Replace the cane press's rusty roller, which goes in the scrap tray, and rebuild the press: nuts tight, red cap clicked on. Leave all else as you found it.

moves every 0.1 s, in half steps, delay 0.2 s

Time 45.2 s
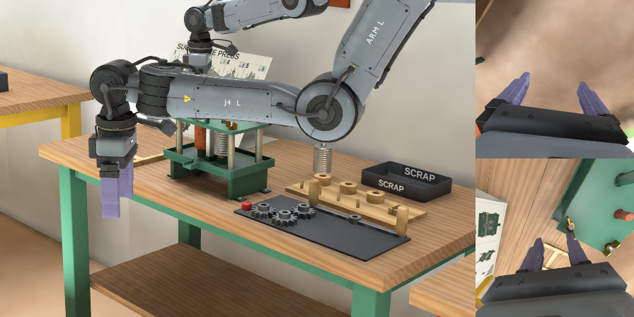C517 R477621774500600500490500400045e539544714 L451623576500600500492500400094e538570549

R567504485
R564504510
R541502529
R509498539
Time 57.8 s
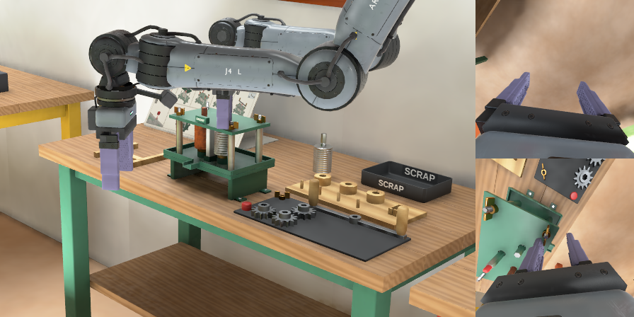C517 R494622712500600500489500401046e572565666 L451611576500600500492500400094e538558549

R543500466
R565502485
R562502510
R537500529
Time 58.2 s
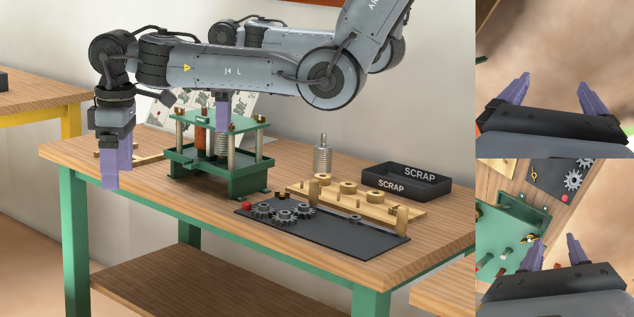C517 R496621704499600500489500401046e576566662 L451611575500600500492500400094e538558549

R507498540
R486500542
R459500533
R436498516
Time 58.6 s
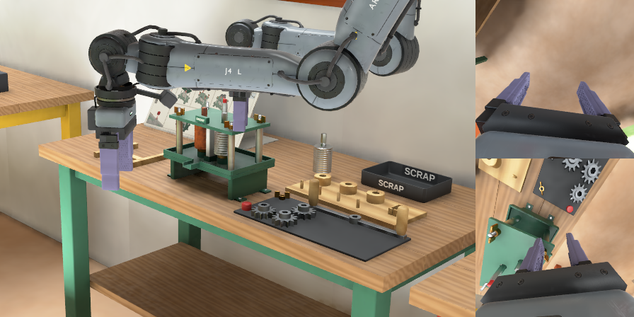C517 R504622708499600500490500401045e580566660 L451611575500600500492500400094e538558549

R437496492
R459498473
R492502462
R515500460
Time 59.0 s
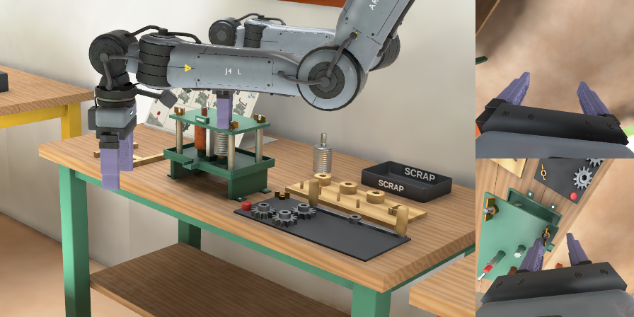C517 R494621711500600500489500401046e572565666 L451611576500600500492500400094e538558549

R543502466
R564502484
R561502508
R539500528
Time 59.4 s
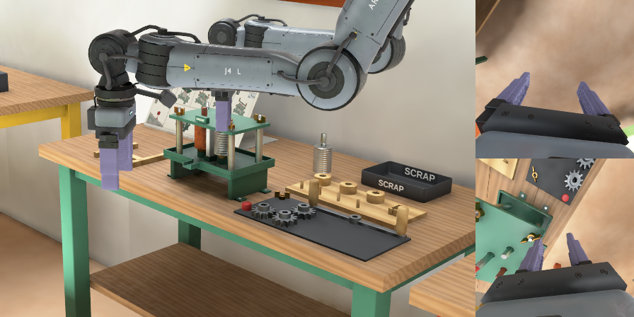C517 R496621704499600501489501401046e576566663 L451611575500600500492500400094e538558549

R506498538
R485500540
R459500533
R436498518
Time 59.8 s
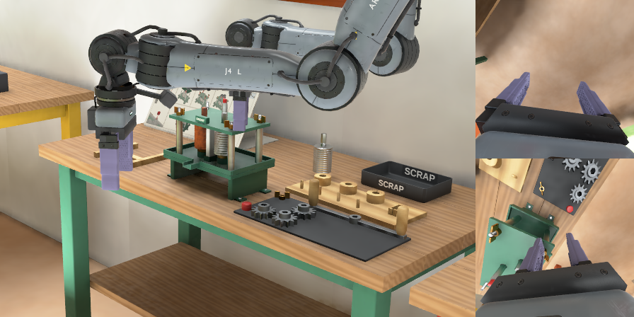C517 R504621708499600500490500401045e580566660 L451611575500600500492500400094e538558549

R437496492
R459498473
R493502460
R514500458
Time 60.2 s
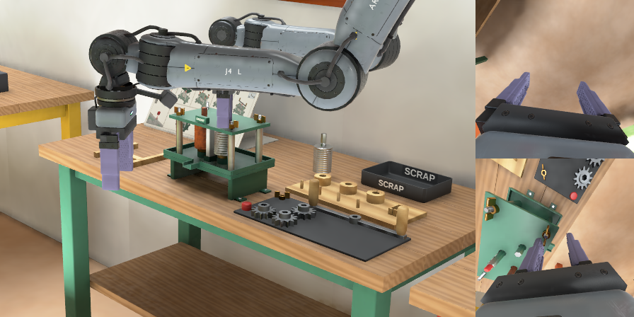C517 R494621711500600500489500401046e572565666 L451611576500600500492500400094e538558549

R543500468
R565502485
R561502508
R541502527
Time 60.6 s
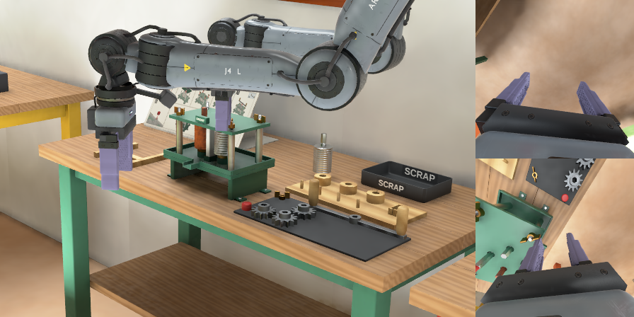C517 R496621704499600501489501401046e577566663 L451611575500600500492500400094e538558549

R508498538
R485498540
R459498533
R436498518
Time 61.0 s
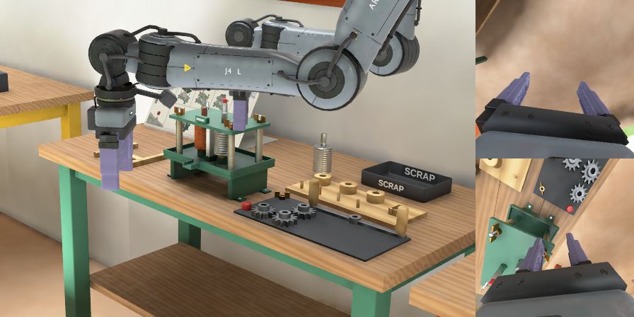C517 R504621708499600500490500401045e580566660 L451611575500600500492500400094e538558549

R440498500
R464498486
R490502487
R502502499
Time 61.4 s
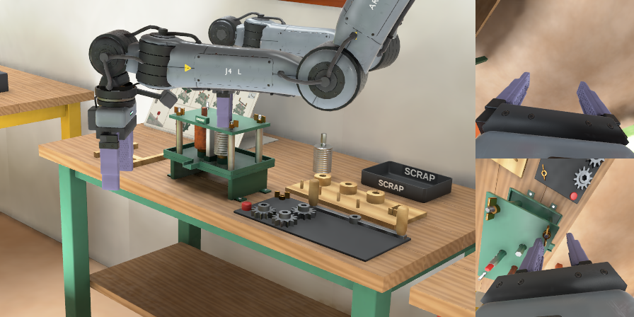C517 R494621712500600500489500401046e572565666 L451611576500600500492500400094e538558549

R517500515
R533500524500504500500
R531504520500524500500
R521508511500546500488
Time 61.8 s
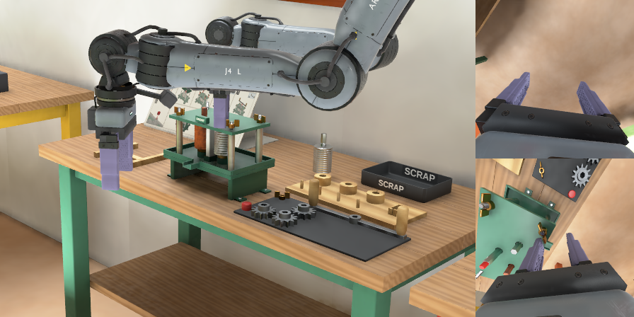C517 R494621712500600500489500401046e572565666 L451611575500600500492500400094e538558549

R511510506500558500500
R503510503500556500460
R500506500500534500460
R499502498500510500460
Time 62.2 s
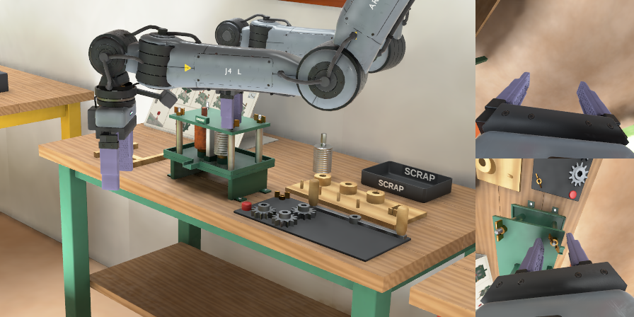C517 R499622715500600500460500408046e575566665 L451611575500600500492500400094e538558549

R500500500500500500471
hold
hold
hold
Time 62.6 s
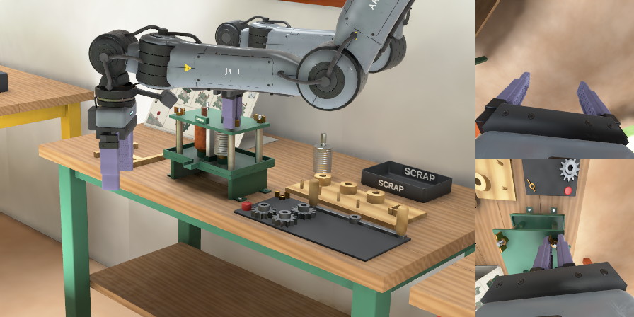C517 R499623715500600500447500415014e575566666 L451611576500600500492500400094e538558549

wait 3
R500476500
R507458495
R539480474
R572518453
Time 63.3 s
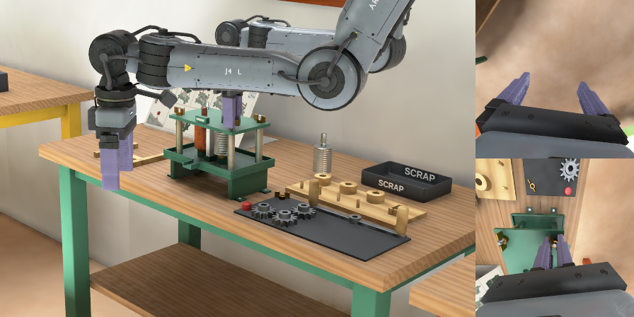C517 R499621715500600500447500415014e575566665 L451611575500600500492500400094e538558549

R580560447
R568588454
R562600461
R560602462
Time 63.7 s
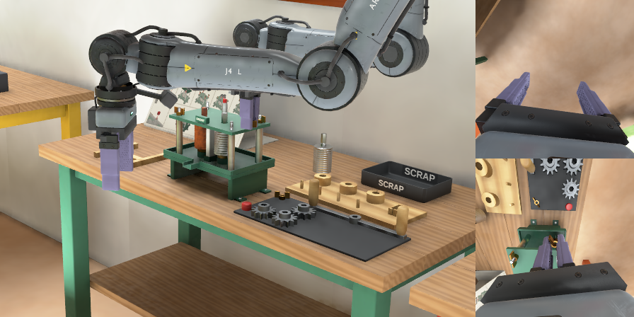C517 R512624706500600500447500415014e588566657 L452611575500600500492500400094e538558549

R559602460e548490496
R555598464
R542590475
R526580484
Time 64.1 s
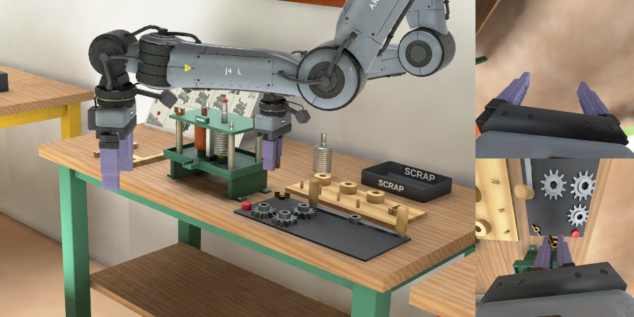C517 R523644699500600500447500415014e600564654 L451611575500600500492500400094e538558549

R512560491
R504538499
R500518500
hold
